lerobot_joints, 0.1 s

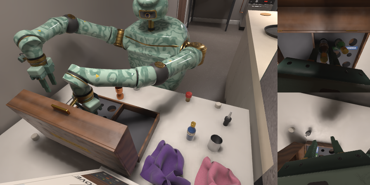R joints 140 28 -123 63 -93 110 -129, 640 -257 156, 0 0 -100, -87 -50 0, 46. L joints 112 -5 -77 39 129 -128 84, 652 8 91, 0 0 -100, -9 -100 0, 31. Torso joints 177. Base. Camera 894 421 584, -63 -44 -64, -54 84 -5
{"right_j1.pos": 139.8, "right_j2.pos": 27.6, "right_j3.pos": -123.0, "right_j4.pos": 62.8, "right_j5.pos": -92.7, "right_j6.pos": 110.1, "right_j7.pos": -128.6, "right_grip.pos": 42, "left_j1.pos": 112.4, "left_j2.pos": -5.4, "left_j3.pos": -76.7, "left_j4.pos": 38.6, "left_j5.pos": 129.3, "left_j6.pos": -128.0, "left_j7.pos": 84.5, "left_grip.pos": 28, "t1.pos": 177.0, "forward.pos": 0.0, "left.pos": 0.0, "turn_left.pos": 0.0}

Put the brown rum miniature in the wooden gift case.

{"right_j1.pos": 139.8, "right_j2.pos": 27.6, "right_j3.pos": -123.0, "right_j4.pos": 62.8, "right_j5.pos": -92.7, "right_j6.pos": 110.1, "right_j7.pos": -128.6, "right_grip.pos": 42, "left_j1.pos": 111.8, "left_j2.pos": -5.3, "left_j3.pos": -76.8, "left_j4.pos": 38.9, "left_j5.pos": 128.5, "left_j6.pos": -127.3, "left_j7.pos": 84.2, "left_grip.pos": 24, "t1.pos": 177.0, "forward.pos": -0.1, "left.pos": 0.0, "turn_left.pos": 0.0}
